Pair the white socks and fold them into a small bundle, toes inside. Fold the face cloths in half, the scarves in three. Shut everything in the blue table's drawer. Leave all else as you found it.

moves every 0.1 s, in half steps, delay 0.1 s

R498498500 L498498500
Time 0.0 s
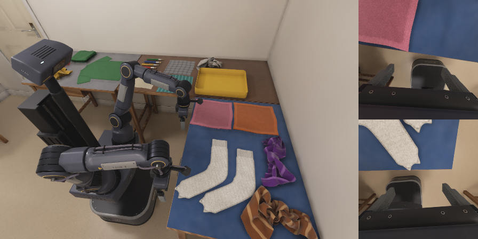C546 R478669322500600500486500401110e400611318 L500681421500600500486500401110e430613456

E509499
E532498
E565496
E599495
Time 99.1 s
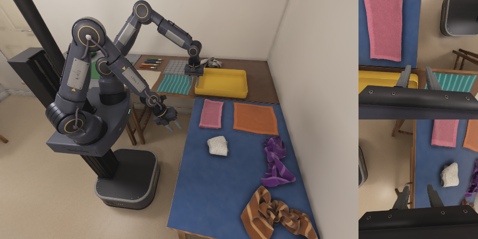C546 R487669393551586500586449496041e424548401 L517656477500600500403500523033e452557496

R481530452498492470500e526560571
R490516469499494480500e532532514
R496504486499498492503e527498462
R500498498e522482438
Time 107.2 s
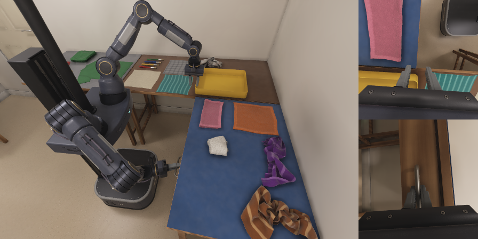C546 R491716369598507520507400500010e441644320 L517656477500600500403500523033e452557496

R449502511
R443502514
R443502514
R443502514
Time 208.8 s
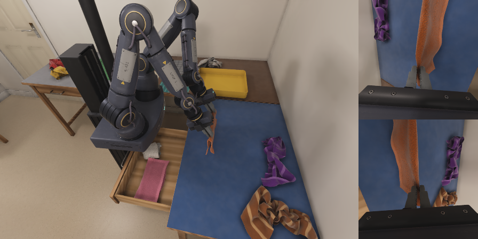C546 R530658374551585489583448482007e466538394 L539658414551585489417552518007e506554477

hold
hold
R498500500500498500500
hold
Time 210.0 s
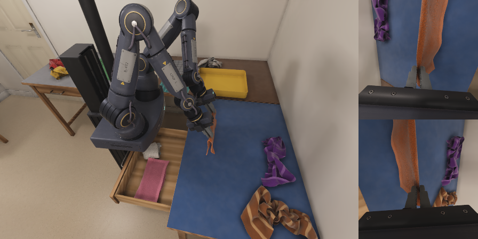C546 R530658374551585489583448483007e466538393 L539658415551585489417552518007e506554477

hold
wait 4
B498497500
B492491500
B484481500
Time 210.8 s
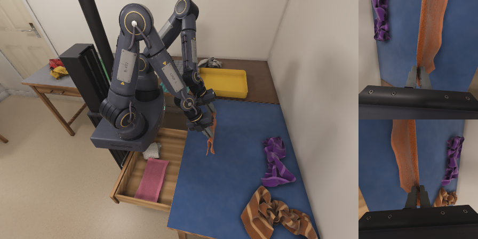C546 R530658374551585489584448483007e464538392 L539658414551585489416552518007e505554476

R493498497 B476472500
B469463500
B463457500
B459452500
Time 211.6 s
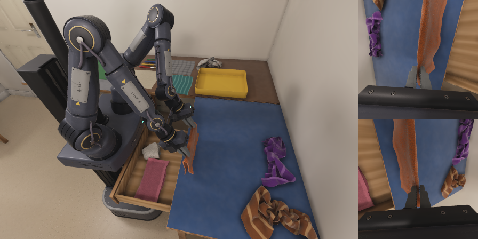C546 R496658344551585489583448483007e430538361 L505658385551585489417552518007e470554445

B464457500
B470465499
B476473499
B485482500
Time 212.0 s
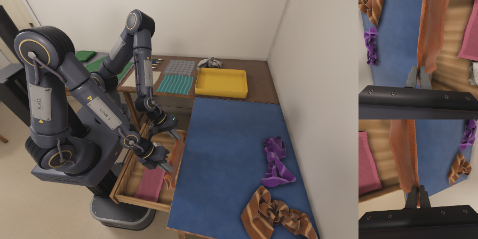C546 R480658329551585489583448482007e415538348 L488658370551585489417552518007e455554432

B493491500
hold
hold
hold
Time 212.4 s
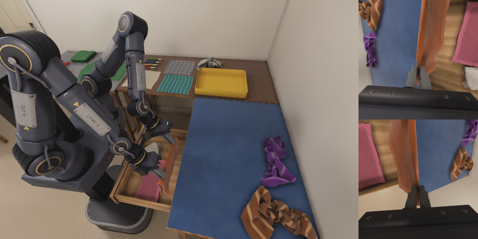C546 R477658326551585489583448482007e413538346 L486658367551585489417552518007e453554430

hold
hold
hold
hold
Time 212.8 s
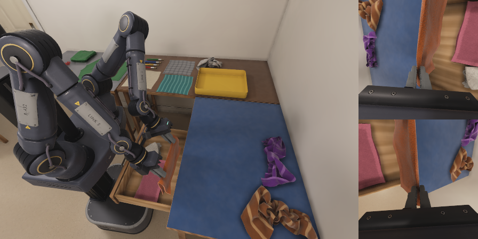C546 R477658326551585489583448482007e412538346 L485658367551585489417552518007e453554430

hold
hold
hold
hold
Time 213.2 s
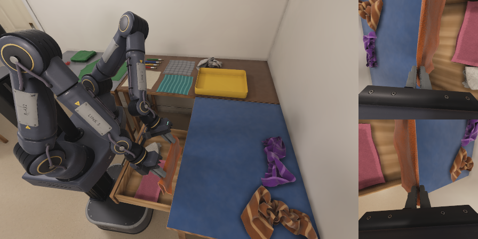C546 R477658327551585489583448482007e412538346 L485658367551585489417552518007e453554430

hold
hold
hold
hold
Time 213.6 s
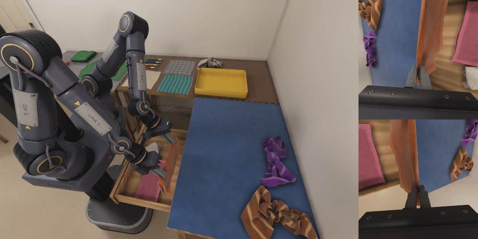C546 R477658327551585489583448483007e412538346 L485658367551585489417552518007e453554430

hold
hold
hold
hold
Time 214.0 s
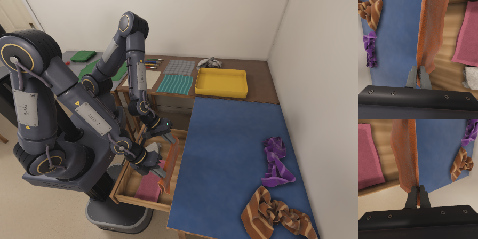C546 R477658327551585489583448482007e412538346 L485658367551585489417552518007e453554430

hold
hold
hold
hold
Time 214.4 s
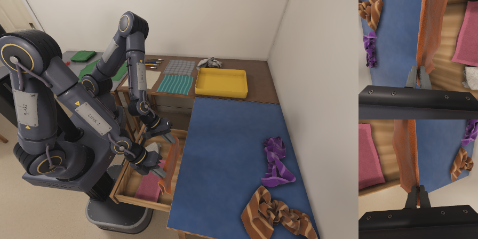C546 R477658327551585489583448483007e412538346 L485658367551585489417552518007e453554430

hold
hold
hold
hold
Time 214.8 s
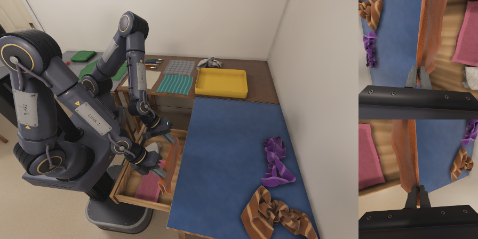C546 R477658327551585489583448483007e412538346 L485658367551585489417552518007e453554430

hold
hold
hold
hold
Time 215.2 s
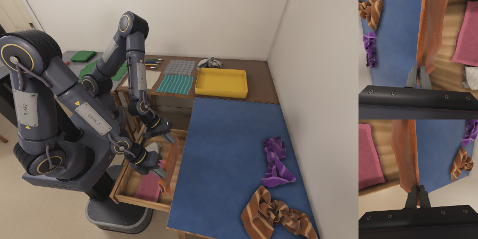C546 R477658327551585489583448483007e412538346 L485658367551585489417552518007e453554430

hold
hold
hold
hold
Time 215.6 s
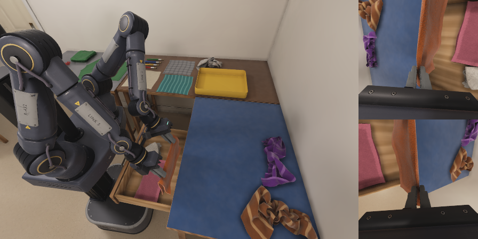C546 R477658327551585489583448483007e412538346 L485658367551585489417552518007e453554430

hold
hold
hold
hold
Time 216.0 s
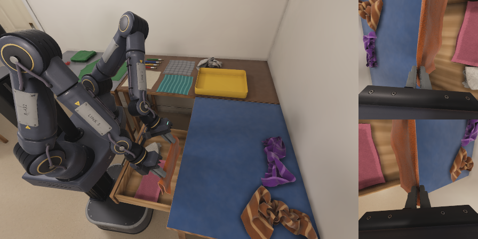C546 R477658327551585489583448483007e412538346 L485658367551585489417552518007e453554430

hold
hold
hold
hold
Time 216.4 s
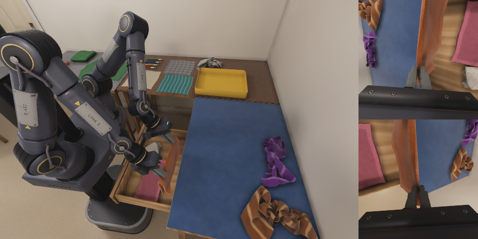C546 R477658327551585489583448483007e412538346 L485658367551585489417552518007e453554430

hold
hold
hold
R500504500 L500504500
R500512500 L500512500
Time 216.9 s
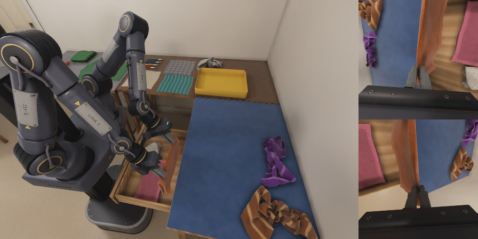C546 R477658327551585489583448483007e413538346 L485658367551585489417552518007e453554430

R500520500 L500520500
R498526498 L498526498
R498534498 L498532498
R498540498 L500538498
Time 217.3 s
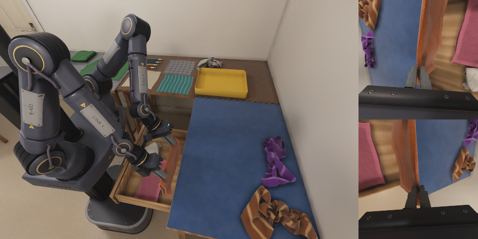C546 R477662326551585489583448483007e419542349 L486663367551585489417552518007e456557427

R500544498 L500542498
R500544498 L498542498
R498542498 L498540498
R498542498 L498542500
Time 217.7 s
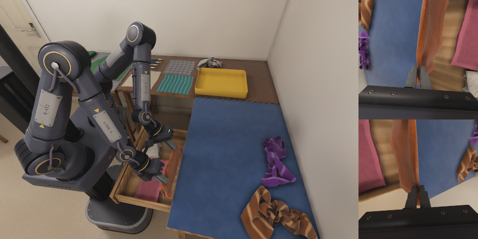C546 R477672326551585489583448482007e428550355 L486672366551585489417552518007e461563423

R498542500 L498542500
R498542498 L498542498
R494544499 L496542499
R492544499 L494542499
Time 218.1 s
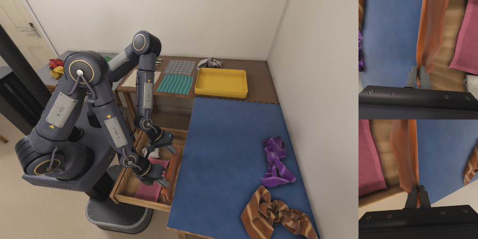C546 R477681326551585489583448482007e436560359 L486681366551585489417552518007e466571420

R490542501 L490542501
R486540502 L486540502
R476534503503500504500 L476534503500500502500
R464528505503500506500 L466528505501500506500
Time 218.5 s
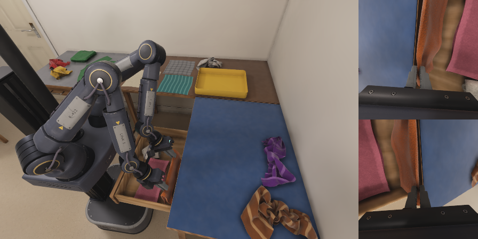C546 R475690326551585489584448482007e441568363 L484690366551585489416552518007e469578417

R460522506501500506500 L458522506501500508500
R457520508501500508500 L455520509501500508500
R455516509501500510500 L455518509501500508500
R454516507501500510500 L457516508503500510500
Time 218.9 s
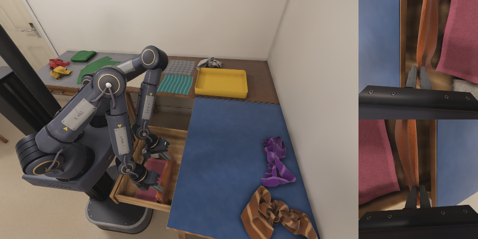C546 R467695328546588490586453481007e442571364 L476695368546588490414547518007e470581416

R454516507502500512500 L454516507504500512500
R457516508504500512500 L454516507502500512500
R457518508504500512500 L457518508502500512500
R457522508504500514500 L457522510504500514500
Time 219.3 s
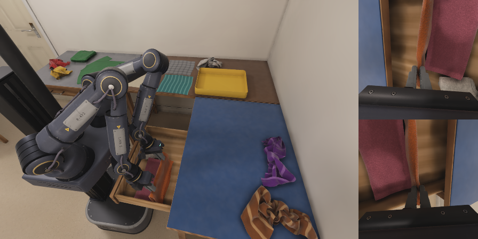C546 R458698329539592492590460481006e444573364 L466699369539592491410540519006e471584414

R459524508502500514500 L459524508504500514500
R461526508502500514500 L460526506502500514500
R459528508504500516500 L461528508502500514500
R461530508504500516500 L461530508504500516500
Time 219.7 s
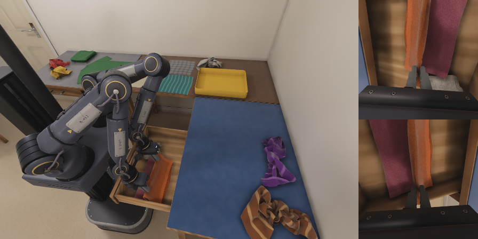C546 R449704331530595494593470480006e447577362 L458704371530595493407530520006e473589413

R464530505502500516500 L465530507504500516500
R464532505502500516500 L465530507504500516500
R471528506504500512500 L471528506502500512500
R477522505503500508500 L476524503501500510500
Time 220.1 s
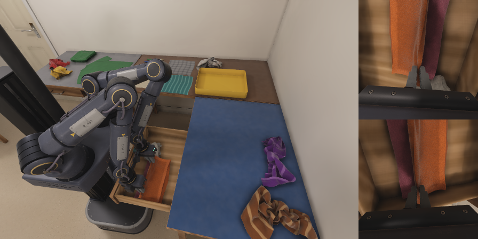C546 R442711332519598496596481479006e450582360 L451710372519598496404520521006e474594412

R482518505501500506500 L482518505
R486514502501500506500 L486512504501500504500
R492506501 L492506501
hold
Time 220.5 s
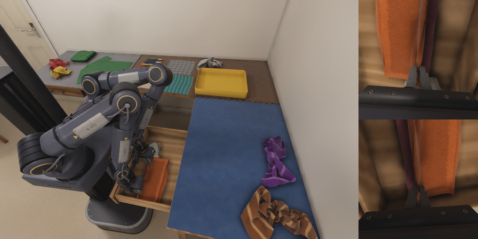C546 R439714333515599497597485479006e452585359 L448714373515599496403516521006e474597411

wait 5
R500500500
hold
hold
hold
R498498500500500498508 L498498500500500500508
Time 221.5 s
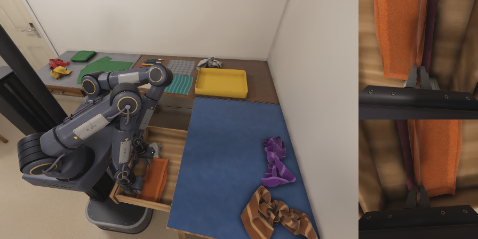C546 R439714333514599497597485479006e452585359 L448714373515599496403515521006e474597411

hold
R498498500500500500500 L498500500
hold
hold
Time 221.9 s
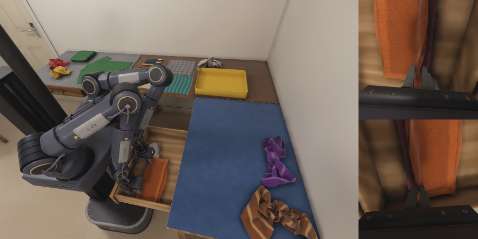C546 R439714333515599497597485479014e452585359 L448714373515599496403515521014e474597411

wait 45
R498498500500500500504 L498498500500500500504
R496498501
R494498501500500500505 L494498501500500500505
R490498501 L490498501
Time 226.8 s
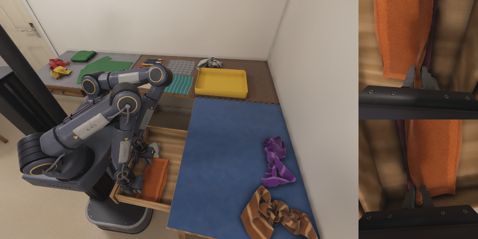C546 R439714333515599497597485479019e452585359 L447714373515599496403515521019e474597411

R486498502 L486496502
R484496504 L484494504
R482492505 L482492505
R482488503 L482490505
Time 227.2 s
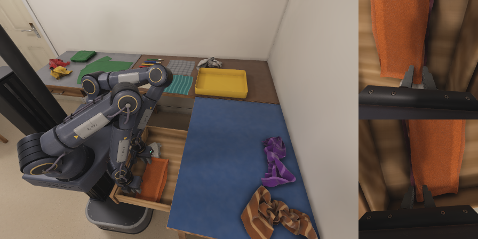C546 R436713334515599497597485479019e451585361 L445713374515599496403515521019e474597411

R484482502500500500503 L482482503500500500503
R488472504 L486472502
R492460501500500500508 L494460501500500500508
R500448500 L502448500e491448520
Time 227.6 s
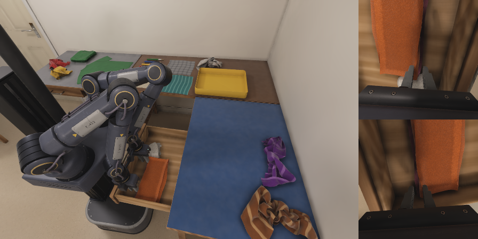C546 R434708334515599497597485479027e448580362 L442708374515599496403515521027e473593411

R510438499500500500506 L510436497502500500506e485436524
R520432495 L520432495e480428529
R535426491 L535428493
R547426489 L549426489
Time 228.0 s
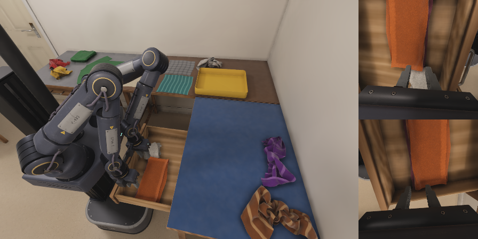C546 R438694333515599497597485479033e440560352 L447694373515599497403515521033e469578417

R559426488 L559426486
R567428486 L564428485
R566436484 L566436484
R561446485 L563448487
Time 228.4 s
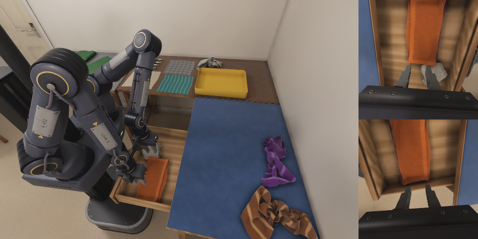C546 R451679330515599497597485479033e427544332 L460679370515599497403515521033e463567426

R551460489 L551462491
R539472492 L539474492
R525484494 L525484494
L510492499
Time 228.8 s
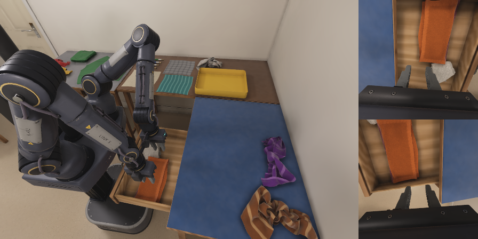C546 R460673328514599497597485479033e423542323 L469673368515599497403515521033e462565430

R500498502
hold
L498500500
hold
B501500500
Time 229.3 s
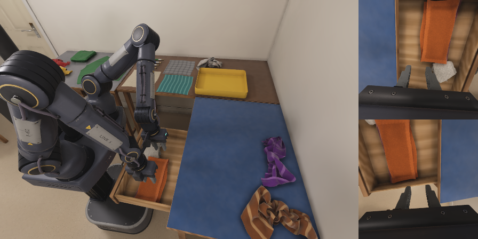C546 R461673328515599497597485479033e423542323 L469673368515599497403515521033e462565430

B508499500
B520496500
B534493500
B547491500
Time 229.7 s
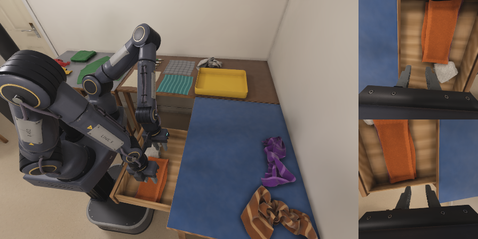C546 R465673327515599497597485479033e431542320 L474673367515599497403516521033e469565428

B555489500
B560488499
B560488499
B557489500
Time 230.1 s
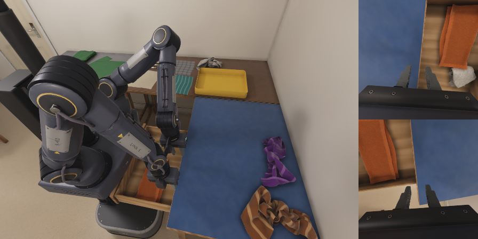C546 R488673318514599497597485479033e454542312 L497673358515599497403515521033e493565419

B550490500
B541492500
B528494500
B513497500
